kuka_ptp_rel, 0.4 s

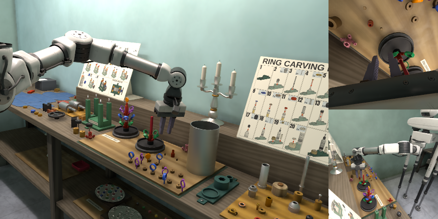R joints -20 107 109 82 79 82 -116, 812 -138 93, 6 20 -98, -85 53 6, 24. Torso joints 678. Camera -34 -705 461, 80 54 -27, 58 -81 7

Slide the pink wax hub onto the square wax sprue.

PTP_REL {A1 -1.14, A2 -0.67, A3 -1.39, A4 1.82, A5 2.65, A6 -1.64, A7 25.61}
